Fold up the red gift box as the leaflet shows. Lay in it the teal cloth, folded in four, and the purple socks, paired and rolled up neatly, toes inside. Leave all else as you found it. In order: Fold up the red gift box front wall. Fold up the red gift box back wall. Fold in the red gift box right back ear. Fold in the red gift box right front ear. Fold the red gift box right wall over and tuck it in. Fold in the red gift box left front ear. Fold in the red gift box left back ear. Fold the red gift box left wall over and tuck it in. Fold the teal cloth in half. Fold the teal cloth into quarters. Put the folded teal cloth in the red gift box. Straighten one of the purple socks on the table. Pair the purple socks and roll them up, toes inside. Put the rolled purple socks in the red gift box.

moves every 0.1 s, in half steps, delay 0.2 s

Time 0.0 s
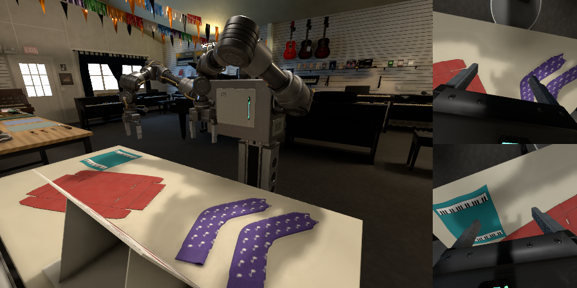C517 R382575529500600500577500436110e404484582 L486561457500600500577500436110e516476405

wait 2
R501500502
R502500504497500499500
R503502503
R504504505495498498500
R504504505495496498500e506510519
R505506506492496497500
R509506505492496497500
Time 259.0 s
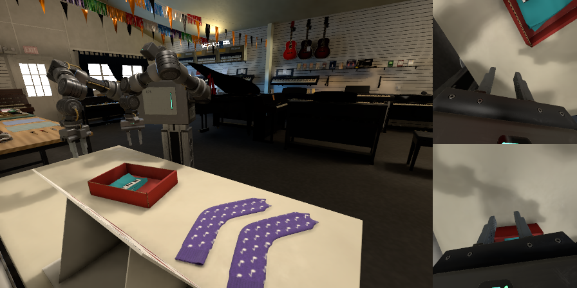C517 R343580467500600500525500597039e310488515 L392579507500600500407500464040e446484492

hold
hold
hold
hold
hold
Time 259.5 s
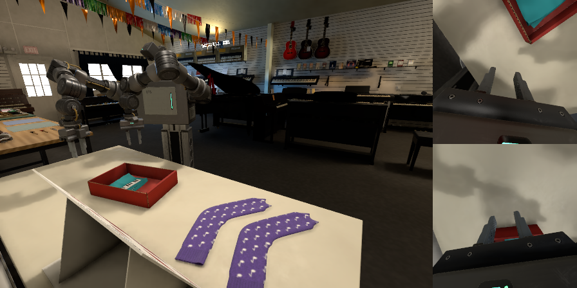C517 R343580468500600500525500597039e310488515 L391579507500600501406500465040e446484492

R500500500
L501500502
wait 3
B500500502
B500500507
B500500516
B500500525
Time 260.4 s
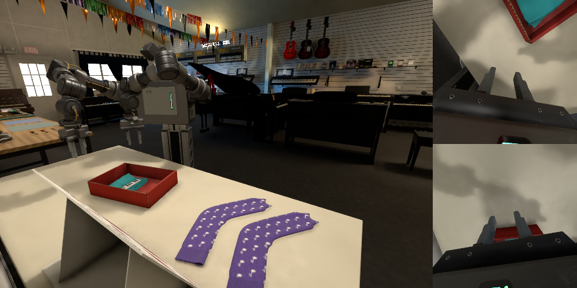C517 R343580467500600500525500597039e311488514 L392579507500600501406500465040e447484492

L504498498 B500500534
R504498500 B500500541
B500500548
R502500499 L501500502 B500500555
R502500499 B500500563
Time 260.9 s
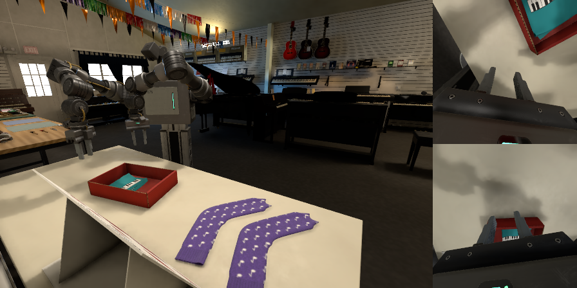C517 R358580460500600500514500599039e322488502 L402579504500600501411500455040e460484496

L503500501500498500500 B500500569
B500500573
B500500578
B500500581
B500500583
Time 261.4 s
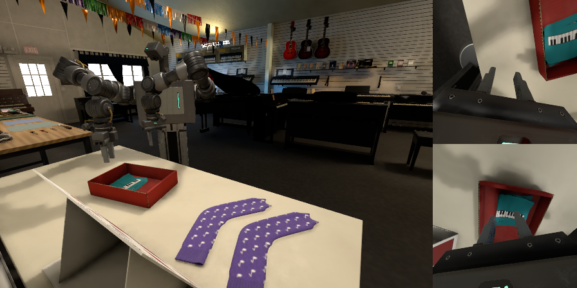C517 R394580450500600500490500600039e350488481 L426579504500600500424500435040e485484510

R503500501 B501500586
B501500589
B500500589
B500500588
B500500587
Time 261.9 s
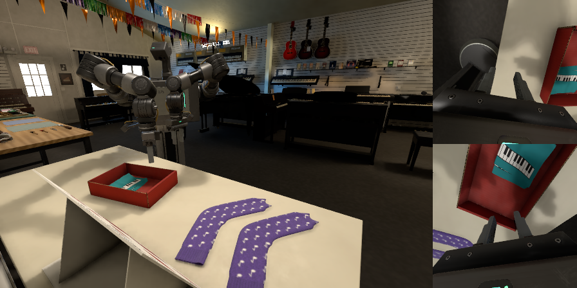C517 R440580449500600500461500592039e389488466 L454579510499600500447500415040e509484534

R498498501 B500500585
B500500582
B500500578
B500500572
B500500567
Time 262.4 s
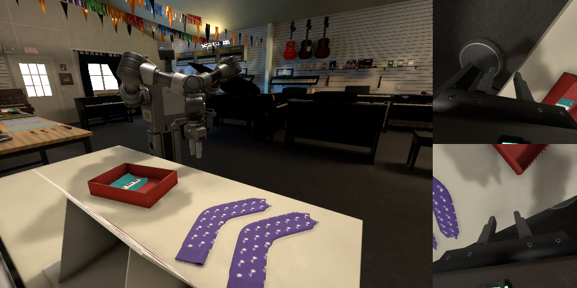C517 R484580463500600500435500576039e430488464 L480579525499600500475500403040e525484564

R496498500 B501500562
B501500555
R499500498 B500500548
B500500540
R497500499 B500500533
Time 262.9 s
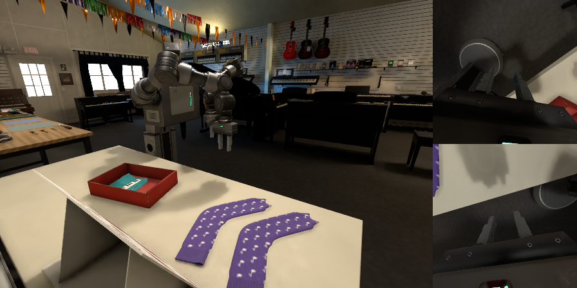C517 R513579481500600500420500560039e459488469 L495579541499600500497500400040e530484587

L497500499 B500500524
R497500499 B500500515
R497500497 L498500496500502500500 B500500507
B503500502
B509500500
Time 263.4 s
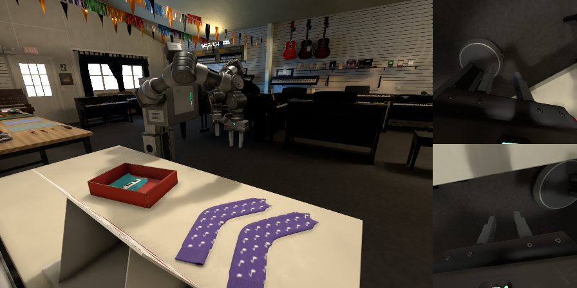C517 R524580491500600500415500552039e469488473 L500579548499600500506500400040e531484596

B517500499
B524500500
B531500501
B538500501
B545500501
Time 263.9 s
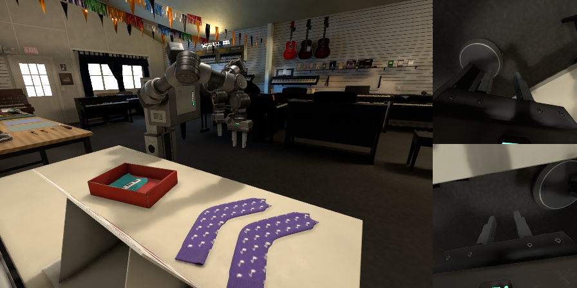C517 R530579487500600500415500552039e477488468 L507579545499600500506500400040e539484591

B551500501
B556500501
B561500501
B566500501
B569500500
